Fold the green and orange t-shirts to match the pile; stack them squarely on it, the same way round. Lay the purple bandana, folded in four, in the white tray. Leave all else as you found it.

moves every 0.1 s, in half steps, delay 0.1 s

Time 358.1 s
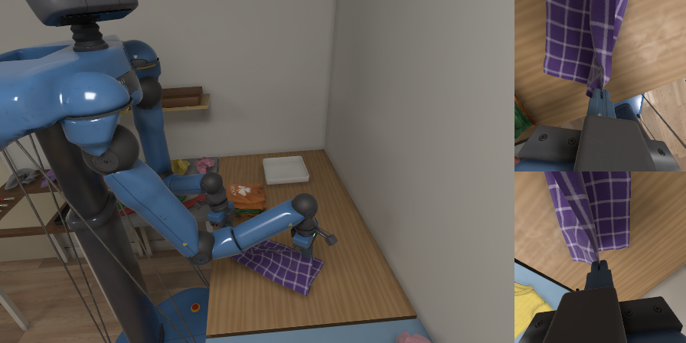C532 R535695421509599512549485586002e454657397 L468698448518598493450503413002e398664500

hold
hold
hold
R510508511497500501500 L508510510497502505500
R518518521496502502500 L515520521496502510500
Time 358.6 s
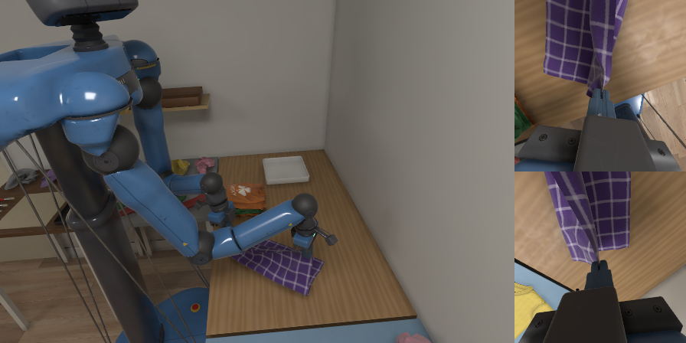C532 R536695422509599511549485586002e455657398 L469698449517598492450501414002e398664500

R520522524495502504500 L519524526496502510500
R518522523495500504500 L520524524496502510500
R517522522496500502500 L518524523495502511500
R518522521496502502500 L517524525495502511500
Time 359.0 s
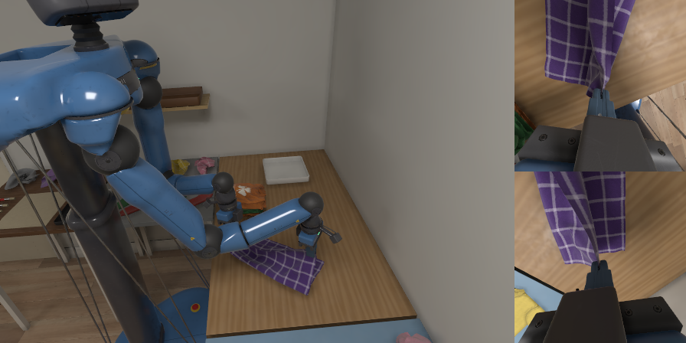C532 R540700427506599508550490586002e460654401 L473704455508599488449494414002e399664498

R516524520496502502500 L516524524496502510500
R514524519496500502500 L516524524496502510500
R513528517495500504500 L517524525494502510500
R514530519494502501500 L517526522490502512500
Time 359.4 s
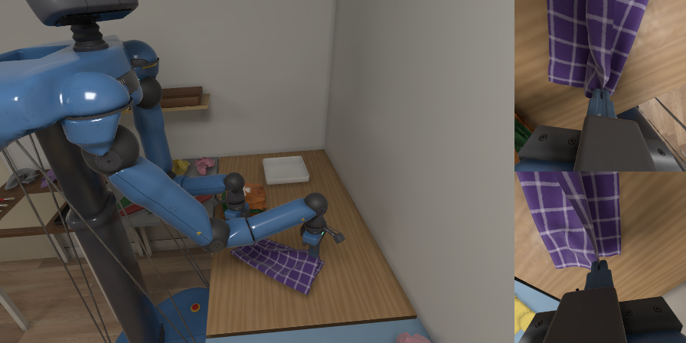C532 R544706431504600504551494586002e466651404 L477710460500599484448486416002e402664496

R513532517494502501500 L517526522488502511500
R512532515493502503500 L516526524488502511500
R512530515 L515526521490502512500
R509532513496500502500 L514524519491502511500
